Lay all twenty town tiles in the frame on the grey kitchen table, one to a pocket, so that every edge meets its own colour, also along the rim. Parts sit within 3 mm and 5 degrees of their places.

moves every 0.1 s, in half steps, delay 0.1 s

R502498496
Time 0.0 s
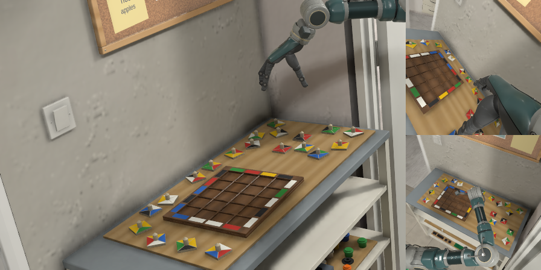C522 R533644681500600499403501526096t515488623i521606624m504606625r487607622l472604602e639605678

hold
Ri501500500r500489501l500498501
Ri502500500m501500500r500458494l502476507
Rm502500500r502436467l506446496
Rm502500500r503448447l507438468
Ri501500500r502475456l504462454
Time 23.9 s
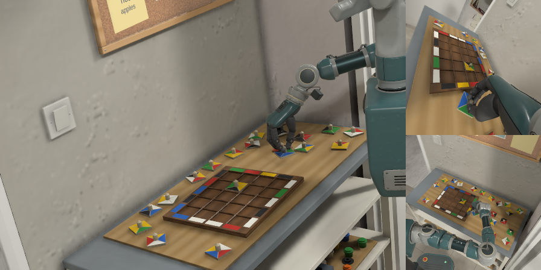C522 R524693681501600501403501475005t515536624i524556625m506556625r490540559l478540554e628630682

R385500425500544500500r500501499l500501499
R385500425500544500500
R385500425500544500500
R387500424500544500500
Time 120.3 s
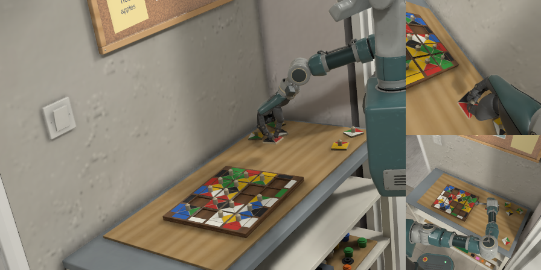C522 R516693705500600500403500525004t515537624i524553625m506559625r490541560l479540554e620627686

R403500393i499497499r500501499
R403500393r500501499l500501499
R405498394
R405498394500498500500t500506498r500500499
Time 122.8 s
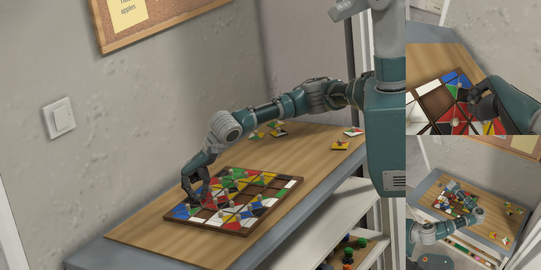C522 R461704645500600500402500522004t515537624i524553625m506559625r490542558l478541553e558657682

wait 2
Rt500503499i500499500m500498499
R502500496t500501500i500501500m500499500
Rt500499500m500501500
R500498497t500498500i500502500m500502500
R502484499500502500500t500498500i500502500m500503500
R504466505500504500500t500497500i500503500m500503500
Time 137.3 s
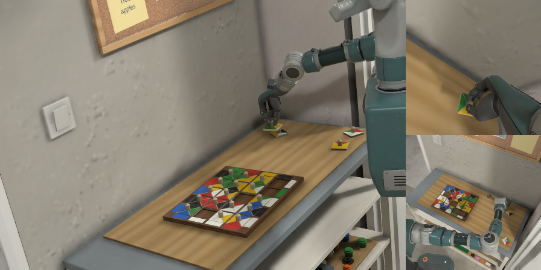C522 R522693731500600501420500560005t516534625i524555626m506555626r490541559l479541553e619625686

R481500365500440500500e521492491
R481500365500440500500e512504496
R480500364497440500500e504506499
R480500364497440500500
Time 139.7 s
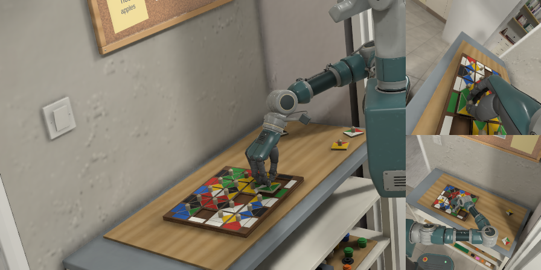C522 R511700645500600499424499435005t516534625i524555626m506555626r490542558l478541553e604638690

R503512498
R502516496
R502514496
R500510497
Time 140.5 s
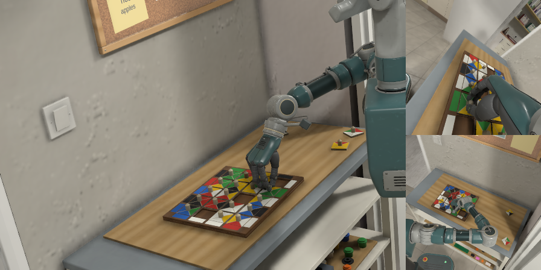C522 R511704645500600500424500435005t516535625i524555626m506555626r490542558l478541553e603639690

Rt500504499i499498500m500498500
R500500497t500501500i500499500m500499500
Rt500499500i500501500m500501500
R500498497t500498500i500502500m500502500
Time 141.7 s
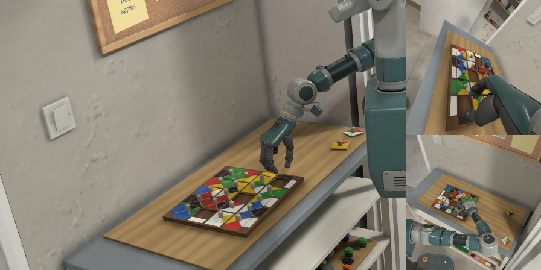C522 R523696658500600500407500463029t515525625i524568625m507569625r490541563l478539556e620626685

R593498592500562500500r500500502
R592498591500560500500l500500502
R592500591502560499500e560452438
R590500592502562499500e552464444
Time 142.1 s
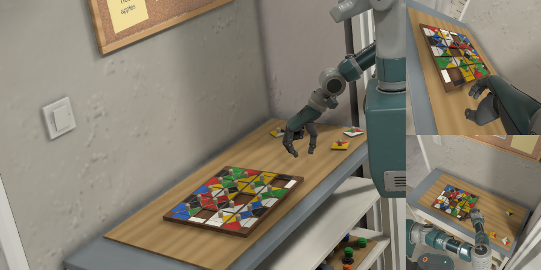C522 R542696677500600500400500506029t515525625i524568625m507569625r490540566l478539559e638610672

R590500592500562500500e542472450
R590500592500560500500e537484456
R584500584502556499500e533498464
R574502574502550499500e526506475
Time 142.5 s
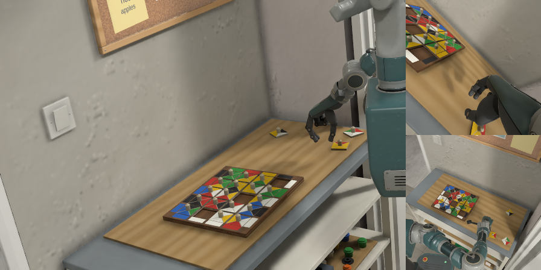C522 R561696697500600500412500548029t515525625i524568625m507569625r490540566l478539560e648604661

R557508557500540500500e519514485
R542514541499528498500
R524518524500516497500
R510516513502508499500
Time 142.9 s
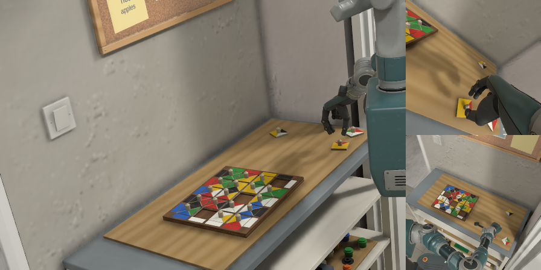C522 R572698709500600500428500569029t515525625i524568625m507569625r490540566l478539560e652607657

R502510503
hold
hold
R498500497
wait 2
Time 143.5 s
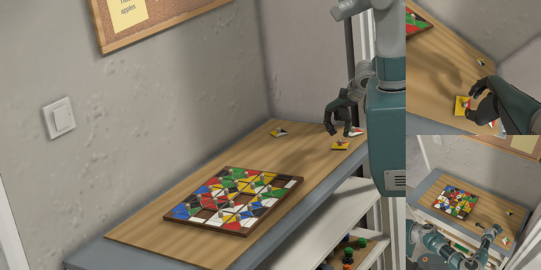C522 R573700710500600500429500570029t515525625i524568625m507569625r490540566l478539560e653608657

hold
hold
R496500498
hold
R496500498
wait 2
R499514498t500504499i500498500m500498500
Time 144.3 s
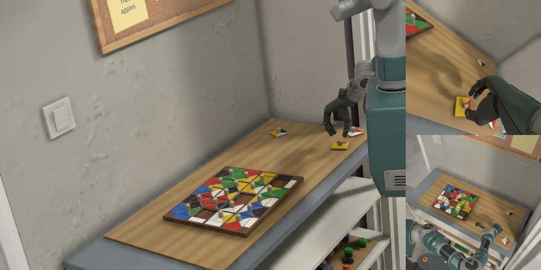C522 R572700710500600500429500570029t515525625i524568625m507569625r490540566l478539560e653608658

R499528498t500507499i500496500m500495500
R499532498
R499526498t500504500i500496500m500495500
R499516496t500502500i500496500m500495500
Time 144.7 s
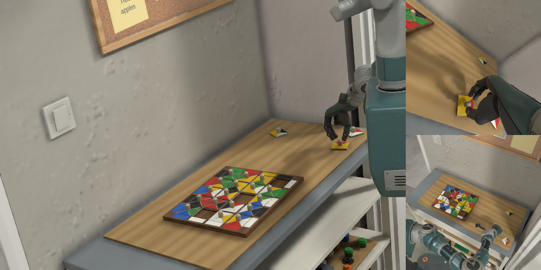C522 R573705710500600500429500570019t515531624i524565625m507564625r490540566l478539560e653612659

R498506497t500502500i500496500m500495500
Rt500503500i499496500m500495500
R499500498i499496500m500495500
Rt500503500i500496500m500495500
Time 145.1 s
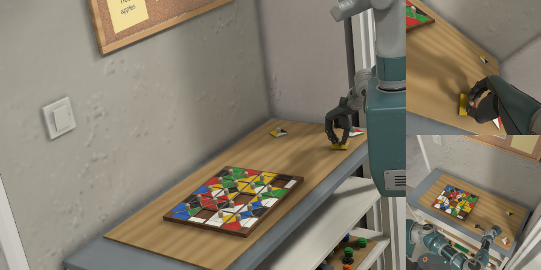C522 R572706710500600500429500570011t515533624i524560625m507558625r490540566l478539560e653613660

Rt500503500i500496500m500495500
Rt500499500i500495500m499500500
Rt500501500i500499500m500499499
Rt500506498i499499499m500497498r500500499l501500499
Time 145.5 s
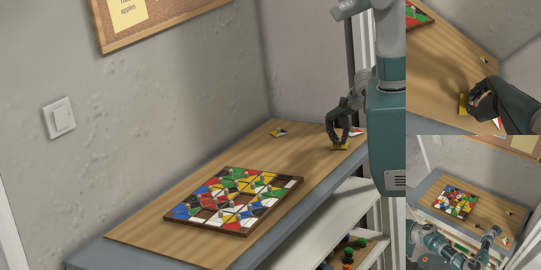C522 R572706710500600500429500570008t515533625i524556626m506556626r490540566l478539560e653613660

Rr500500497l501500497
hold
Ri500498499r500500497l501500497
Ri500497499r500500497l500501498
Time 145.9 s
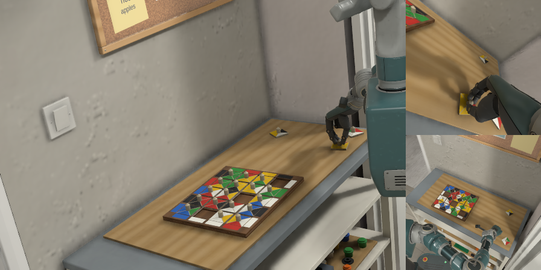C522 R573706710500600500429500570007t515534624i523557625m507555625r490540563l479539557e653613660

R498496497
R498480497
R493462495500498500500m499496499r500501498l500501499
R480450485500488500500
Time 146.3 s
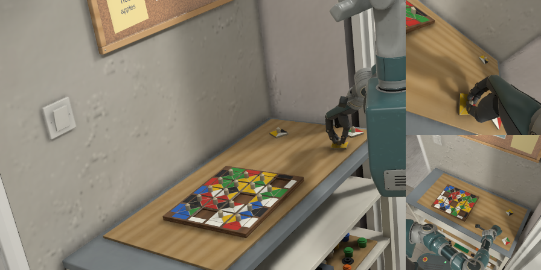C522 R572705710500600500429500570006t515535624i524557625m507555625r490540561l479540555e653612659

R465448472500474500500l500501499e479450499
R450458458502456499500m500498499e472456507
R439470451502442499500e480488516
R425486440500426500500
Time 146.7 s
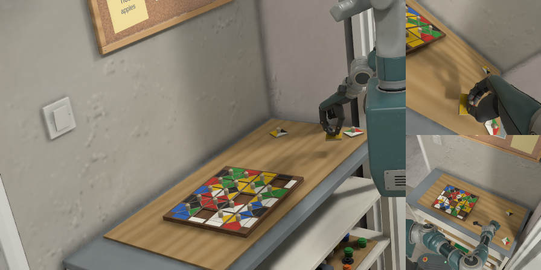C522 R567695705500600500418500557006t515535624i524557625m506554625r490541560l478541554e649602658

R413496428498414501500t501506499m500497499l501500499
R407500420498406501500i499497499r500501499
R404500420500404500500t501507498r500501498
R403500418500404500500t500506498l500500499
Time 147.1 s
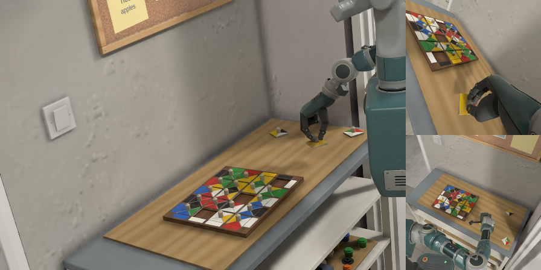C522 R548693689500600500400500493006t515535624i524557625m506554625r490542559l479541553e643618670

R404500420500404500500t500505499m500498499
R406500422501404502500m500497498r500500501
R406500422501404502500t500506498
R406500422500404500500t500507498r499500500
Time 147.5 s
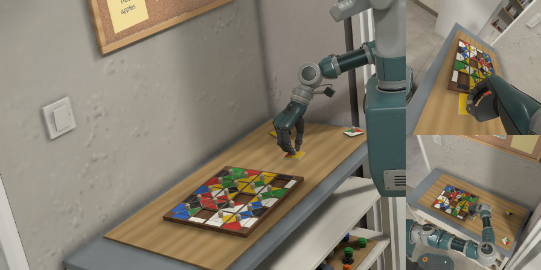C522 R531693675500600500422500438006t515535624i524557625m506554625r490542558l478541553e627627682

R407500420500406500500r500500499
R409500419500406500500
R410500421500406500500i499496499
R415500424500410500500e325536484
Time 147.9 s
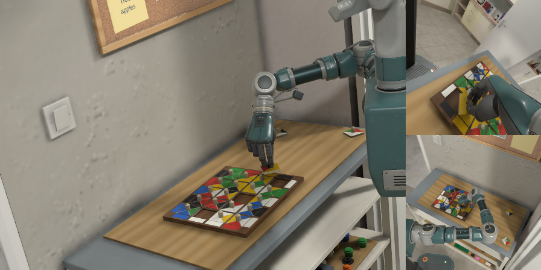C522 R511693659500600500478500402005t515535624i524557625m506554625r490542558l478541552e594639691

R423504431500418500500e345522471
R438510444501434502500e373516465
R454522457501450502500e404514466
R472528471501468502500e442514474
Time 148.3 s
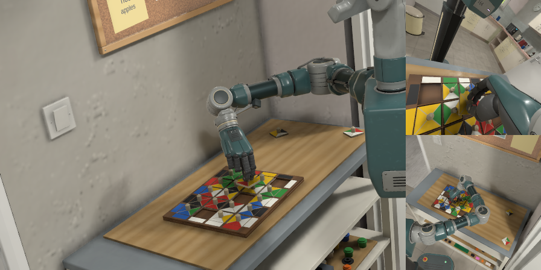C522 R495694645500600500536500407005t515535624i523557625m506554625r490542558l478541552e562644686

R485528484501484502500
R495520494500494500500
R500510497
hold
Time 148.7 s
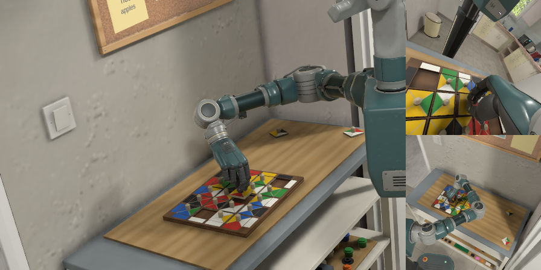C522 R491700641500600500550500413005t515535624i523557625m506554625r490542558l478541552e553647682

hold
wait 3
R503498498
hold
R503498498
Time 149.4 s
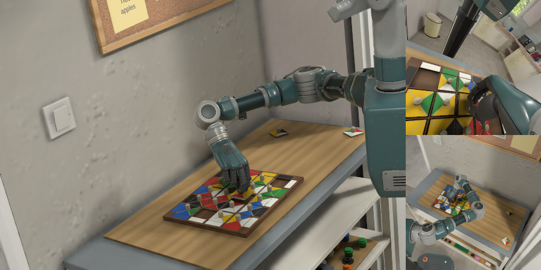C522 R491700641500600500550500413005t515535624i523557625m506554625r490542558l478541552e554647682

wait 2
R503506498
R503512495
R502516496
R500516497
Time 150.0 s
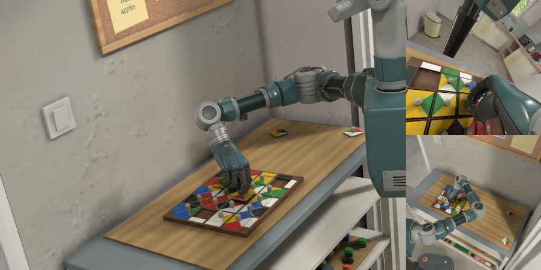C522 R491701641500600500550500413005t515535624i523557625m506554625r490542558l478541552e554648682

R502512499
R503506498
hold
hold
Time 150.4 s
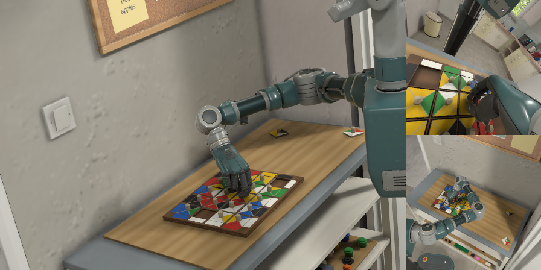C522 R491704641500600500550500413005t515535624i523557625m506554625r490542558l478541552e554649682

hold
R500502497t500503499i500498499m500499499
Rt501500500i500500501m500499500
Rt500499500i500501500m500501500
R502498499t500498500i500502500m500502500
R503484500500502500500t500498500i500502499m500503500
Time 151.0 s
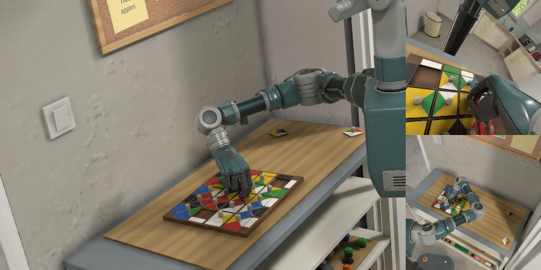C522 R491704641500600500550500413008t515534624i524558626m506555625r490542558l478541552e554649682

R505466503500508500500t500497500i500503500m500504500
R509460518500520500500t500492500i500508500m500511500r500500502l500499502
R515464542500532500500t500493500i500509500m500511500l501498503
R526476571500548500500r500497504l501499505
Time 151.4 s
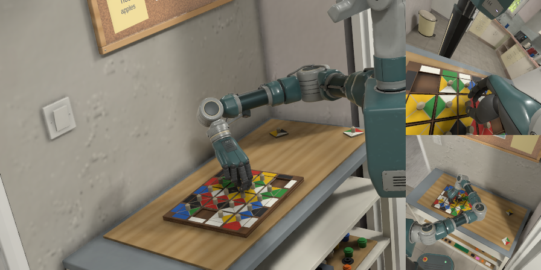C522 R492698644500600500542500409020t515528624i524563625m506563625r490542559l478540553e556647683

R534486595500560500500i500503500r500497504e593478531
R542494612500570500500r500498504l500500503
R544496621500574500500
R543498624500574500500l500500502
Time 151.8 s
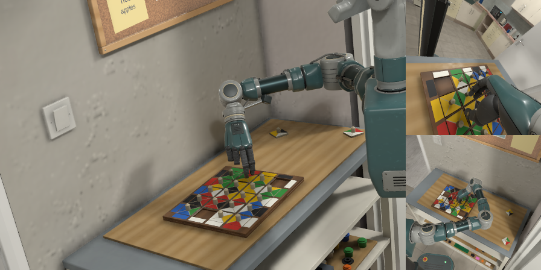C522 R500696668500600499492499400028t515525624i524568625m506568625r490539564l479539558e580642690

R543498624503574500500r500501501
R543498624503574500500r500501501
R545498625500574500500r500501501
R545498625500574500500r500500501
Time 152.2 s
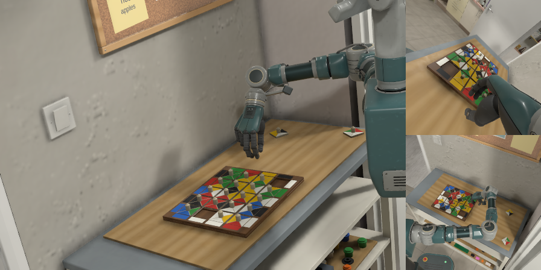C522 R509696694500600499442500419028t515525624i524568625m506568625r490540565l479539559e597638691

R545498625503574500500
R543498624503574500500
R545498622501574502500
R545498622500574500500
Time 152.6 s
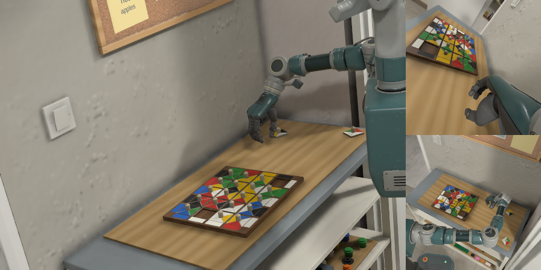C522 R516696717500600500411500454028t515525624i524568625m506568625r490540566l479539560e605636690

R545498622500572500500
R540500613503568500500
R535502600503560500500
R526506576502548499500
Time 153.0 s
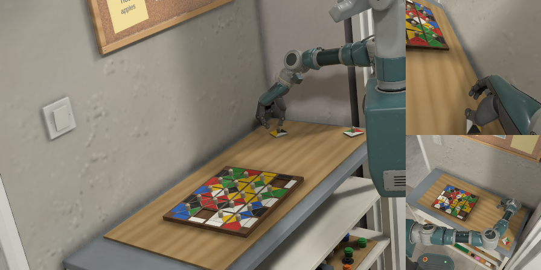C522 R525696742500600499400500503028t515525624i524568625m506568625r490540566l479539560e609634689

R520512555502536499500
R512516531502520499500
R507514515503510500500
R501510502
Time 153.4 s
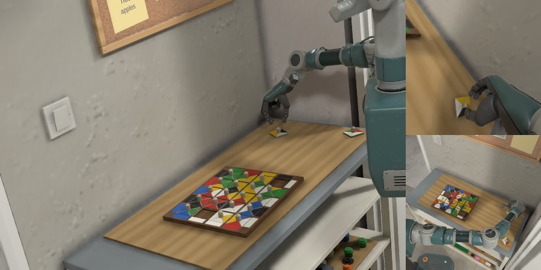C522 R528700754500600500403500526028t515525624i524568625m506568625r490540566l479539560e607635690

hold
hold
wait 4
R499496496
hold
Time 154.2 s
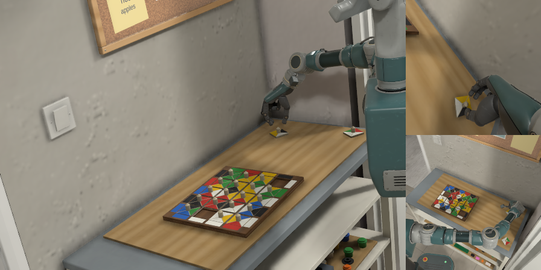C522 R528700754500600500403500526028t515525624i524568625m506568625r490540566l479539560e607635690

hold
hold
R502510496t500505500i500495500m500496500
R500524497
R500530497t500505500i500495500m500496500
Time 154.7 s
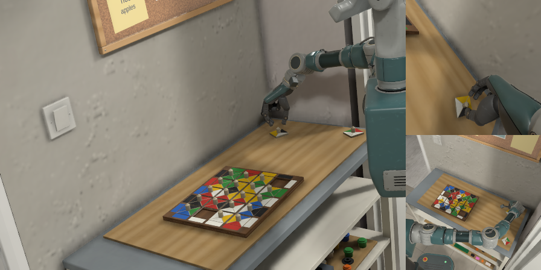C522 R528702754500600500403500526024t515527624i524566625m506566625r490540566l479539560e607636690

R500524497t500504500i500495500m500496500
R503512498500500500500t500504500i500495500m500496500
R503504498t500504500i500495500m500496500
Rt500504500i500494500m500496500
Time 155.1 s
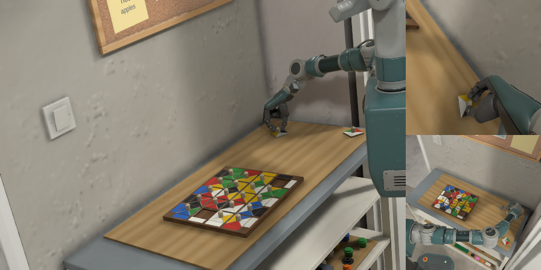C522 R528706754500600500403500526013t515532624i524560626m506561625r490540566l479539560e606637690

Rt500504500i500494500m500496500
Rt500505500i500494500m500496500
Rt499500500i500499499m500498500
R499494496t500505498i499497498m500499499
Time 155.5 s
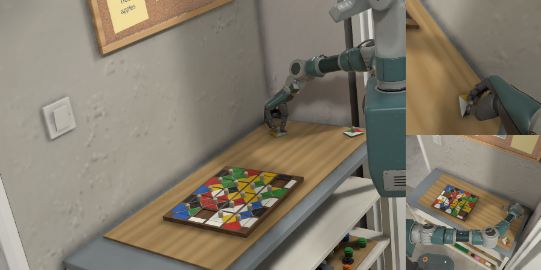C522 R528706754500600500403500526006t515535625i524554626m506558626r490540566l479539560e605637690

R499478493t501508497i499497498m500498498r500500497l500500497
R500460487l501500497
R501446469500496500500i499496499m500496499r500500497
R497444444500492500500r500500497l501501498
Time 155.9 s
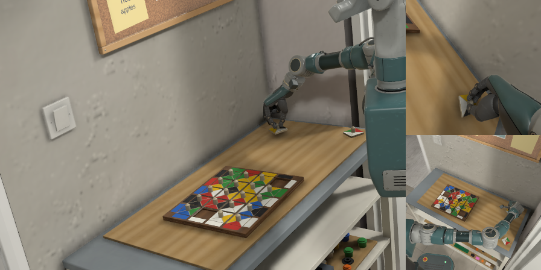C522 R528700751500600500403500525005t515536624i524554625m506558625r490540563l479539557e609635689

R492454415500488500500r500500497l500500498
R487468393498484501500l500500498
R486484371498478501500m500496498r500501498l500500498
R484494360497476500500
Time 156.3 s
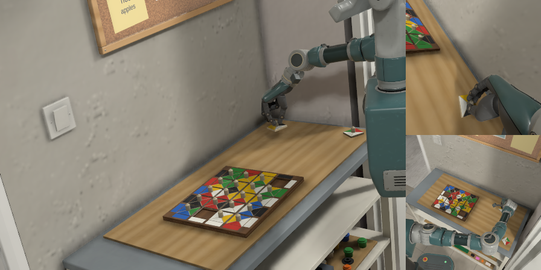C522 R526693734500600500401500516005t515536624i524554625m506558625r491540560l479540555e616630687

R485500354499476498500
R485500354500476500500i499497499r499501498l500501498
R484498353498476501500e518492491
R484498353497476500500e509498495
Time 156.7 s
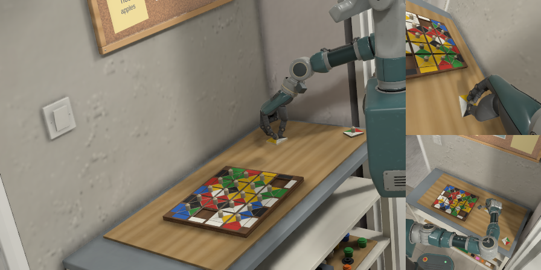C522 R523693705500600501400500499005t515536624i524554625m507558625r490541558l479541553e624624684

R484500353497474500500e500502500
R485500357499474498500
R485502367500478500500
R489506382498480501500
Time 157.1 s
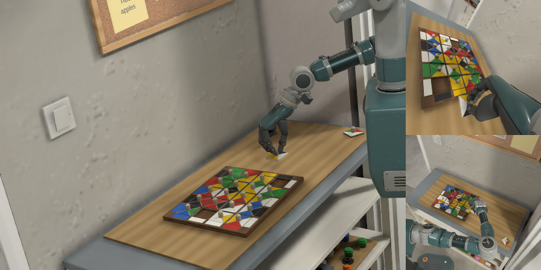C522 R520693676501600500402501481005t515536624i524554625m507558625r490541558l478541552e624624683

R492516405498484501500
R493524429499488498500
R495528455499492498500
R499526476
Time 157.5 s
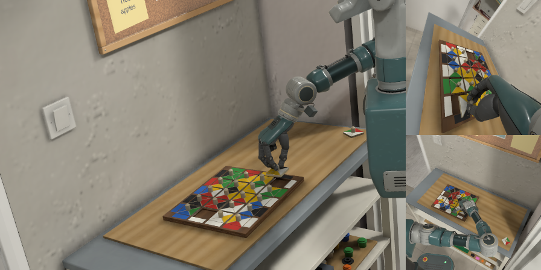C522 R519697657501600500404501471005t515536624i524554625m507558625r490541558l478541552e618628686

R500518490
hold
hold
hold
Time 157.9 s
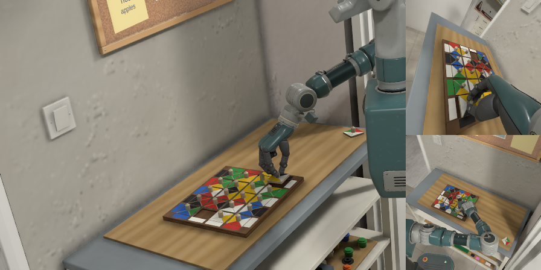C522 R518700656500600500404500470005t515536624i524554625m507558625r490541558l478541552e617628686

hold
hold
hold
R502502499
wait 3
R502506493501498502500
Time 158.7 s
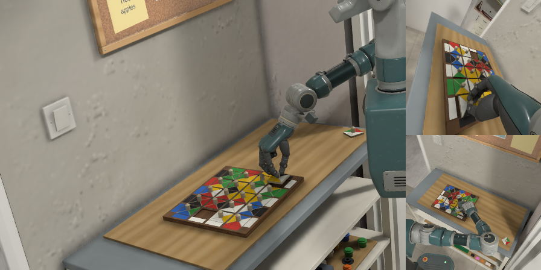C522 R518700657500600500404500470005t515536624i524554625m507558625r490541558l478541552e617628686

R504514492500496503500
R502518493
R500518497
R500514497
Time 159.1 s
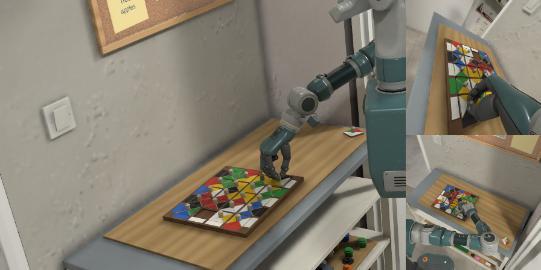C522 R519703656499600499405499469005t515536624i524554625m507558625r490541558l478541552e617629687

R500508497m499495497r500501500
hold
hold
Rt501507498i499498499m500497499
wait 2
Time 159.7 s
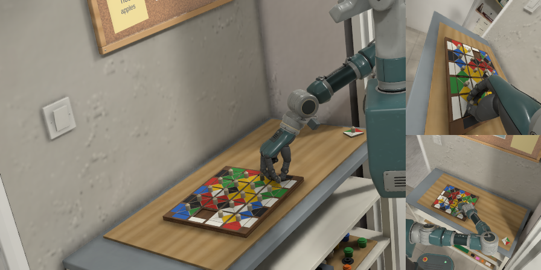C522 R519704656499600499405499469005t515536624i524554625m506557624r490542558l478541552e616629687

Rt501503499i500499500m500498499
R500504497t500499500i500499500m500499500
Ri500501500m500501500
R502500499t500499500i500502500m500502500
R503482500t500498500i500503500m500503500
R504466502500502500500t500497500i500503500m500503500
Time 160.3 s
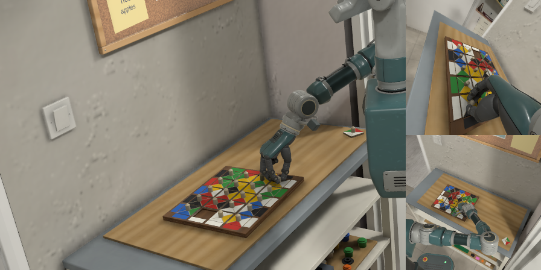C522 R519704656499600499405499469009t515533624i524556625m506559624r490542558l478541552e617628687

R517460512500506500500t500492500i500511500m500509500r500499502l500499502
R532464528501508502500i500511500r500497503l500499504
R554474552503514500500i500509500m500506501r500499506l500499503e563460466
R568486571500518500500l501498503e571458457
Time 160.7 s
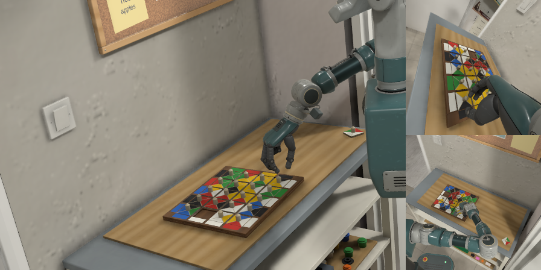C522 R525697662499600500403499474026t515526624i524567625m506568625r490540561l478540555e626622682

R579494585500520500500l501499503e577458450
R587498592500520500500r500500502
R588500593502520499500r500500502
R588500593502522499500l500500502
